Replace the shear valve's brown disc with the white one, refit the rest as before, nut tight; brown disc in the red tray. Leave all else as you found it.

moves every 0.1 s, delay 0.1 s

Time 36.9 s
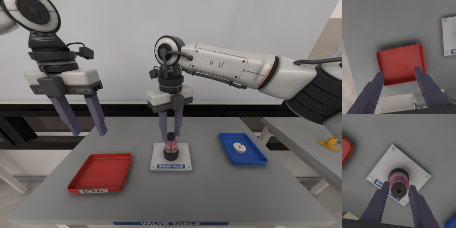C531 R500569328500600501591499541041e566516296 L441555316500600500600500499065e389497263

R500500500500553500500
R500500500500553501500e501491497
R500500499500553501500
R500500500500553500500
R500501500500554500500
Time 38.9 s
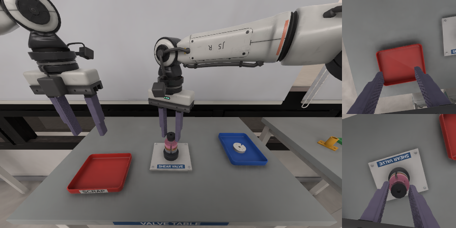C531 R500570328500600500415500552041e562497286 L441555316500600500600500499065e389497263

R500500500501553500500
R500500500501553500500
R500500500500553500500
R500500500500553500500
R501500500500541500500
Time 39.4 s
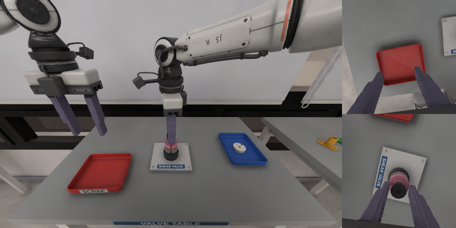C531 R500570328500600500500500600041e558491282 L441555316500600500600500499065e389497263

R500500500500519500500
R500500500500505500500
hold
R500500500500499500460
hold
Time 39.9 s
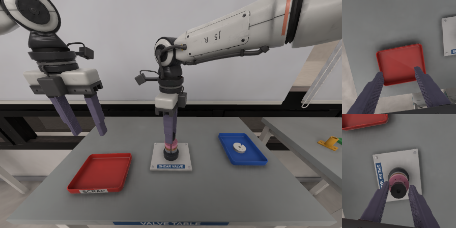C531 R500570328500600500528499596041e556489280 L441555316500600500600500499065e389497263

hold
hold
hold
hold
R500499500500488500500
R500499500500466500500
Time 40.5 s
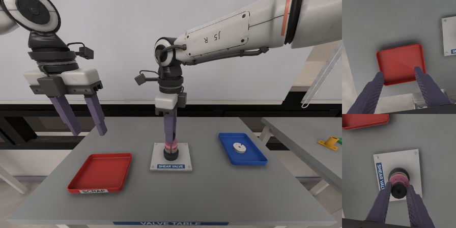C531 R500570328500600500527500596031e556489280 L441555316500600500600500499065e389497263

R500498500500451500500e508507506
R500498500500447500500
R500498500500447500500
R500498501500447500500
R500498501500447500500
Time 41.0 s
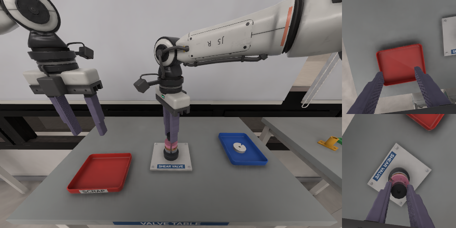C531 R500570328500600501445500584031e560494284 L441554316500600500600500499065e389497263

R500498501500447500500
R500497501500447500500
R500497501500447499500e502508505
R500497501500447499500
R500497501500446500500
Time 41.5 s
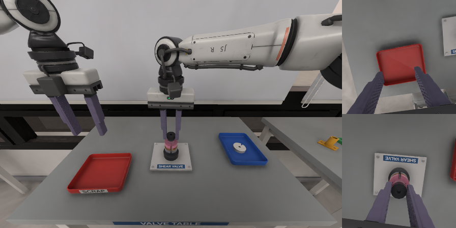C531 R500570328500600501400500496031e564500288 L441554316500600500600500499065e389497262

R500498501500446500500
R500497501500447499500
R500497501500447499500e500507504
R500498501500447500500
R500498501500447500500
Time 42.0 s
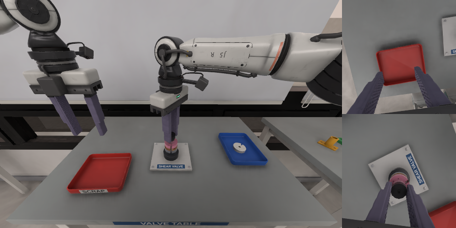C531 R500570328500600500452500412031e565506291 L441554316500600500600500499065e389497262

R499498501500446500500
R499498500500446500500
R500498500500447500500e499504502
R500497500500447500500
R500497500500447500500
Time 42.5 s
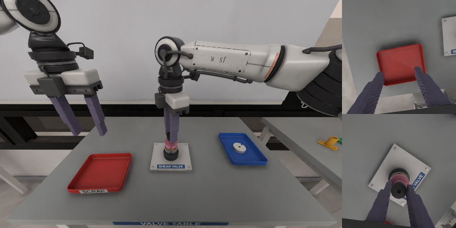C531 R500570328500600500550500413031e566511293 L441555316500600500600500499065e389497262

R500497500500446499500
R500497500500446499500
R500500500499447499500
R500502500499447500500
R500501499500446500500
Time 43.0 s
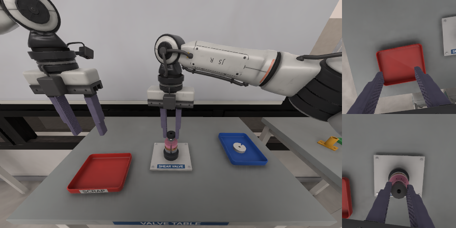C531 R500569328500600500600500498031e566515295 L441554316500600500600500499065e389497263

R500500500500446500500e500503501
R500500500500459499500
R500501500500481500500
hold
R500500500500500500500
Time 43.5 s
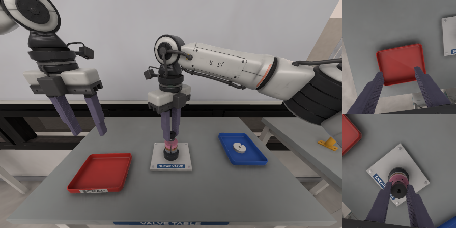C531 R500569328500600500572500569031e566517296 L441555316500600500600500499065e389497263

hold
R500498500
R500496500
R500492500
R500488500
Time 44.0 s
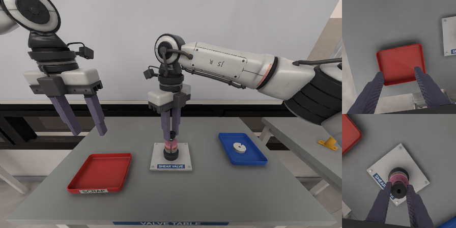C531 R500568328500600500572500569031e566517296 L441555316500600500600500499065e389497263

R502484498500504500500
R506483496500512500500
R517486492500517500500 L505501501
R529494486500518500500 L513502503
R539503482499519500500 L525503505
